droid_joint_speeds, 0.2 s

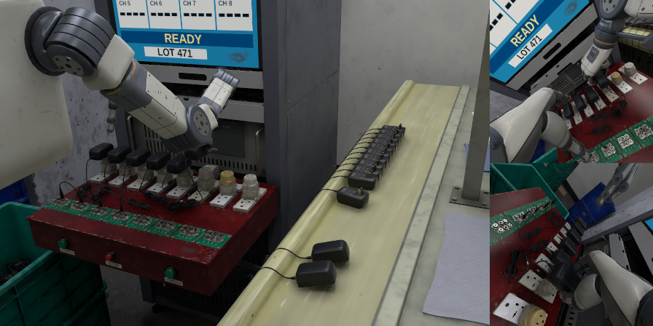R joints 38 13 -20 66 56 -78 -83, 530 -86 803, 25 0 -97, 1 100 0, 34, tips 17 23 124, 20 73 126, 4 72 125, -13 68 121, -28 67 110. L joints 78 31 -93 129 40 -94 97, 384 32 915, 0 0 -100, -100 0 0, 96, tips 15 12 123, 21 -106 124, 4 -106 125, -13 -107 122, -28 -104 102. Torso joints 568. Camera -508 -741 1287, 82 41 -40, 43 -90 -5

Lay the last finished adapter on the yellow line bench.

[-0.03, 0.16, 0.06, 0.75, 0.00, -0.40, 0.57, 0.80, -0.007, 0.000, -0.005, 0.000, 0.000, 0.000, 0.000, 0.000, 0.000, 0.000, 0.000, 0.000, 0.000, 0.000, 0.000, 0.00, 0.00, 0.00, 0.00, 0.00, 0.00, 0.00, 0.00, 0.000, 0.000, 0.000, 0.000, 0.000, 0.000, 0.000, 0.000, 0.000, 0.000, 0.000, 0.000, 0.000, 0.000, 0.000, 0.000]
